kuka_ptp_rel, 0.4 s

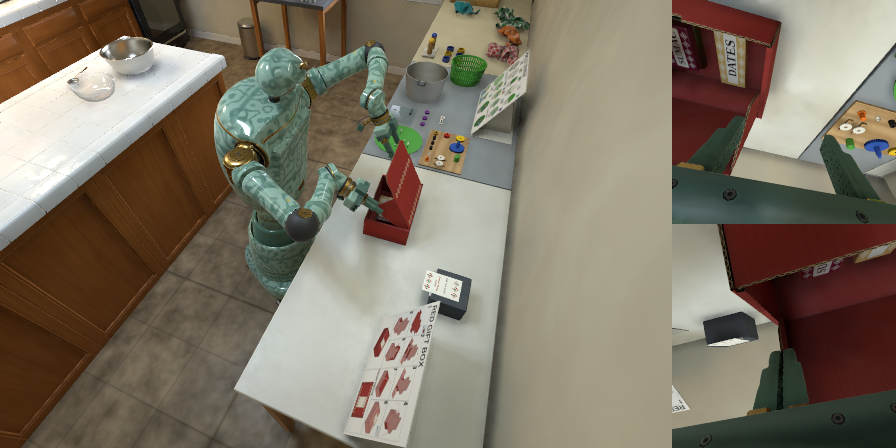R joints 103 35 -109 135 57 -118 149, 519 -128 145, 90 -4 -44, 5 100 2, 2. L joints 125 41 -103 124 105 -94 114, 500 145 201, 50 -1 -87, 0 100 -1, 80. Torso joints 270. Base. Camera 639 -900 1030, -21 58 -78, 94 34 -1

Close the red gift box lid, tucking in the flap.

R: GRIP(0.0)
L: PTP_REL {A1 0.48, A2 3.14, A3 5.95, A4 -7.83, A5 8.27, A6 -0.88, A7 -26.77}
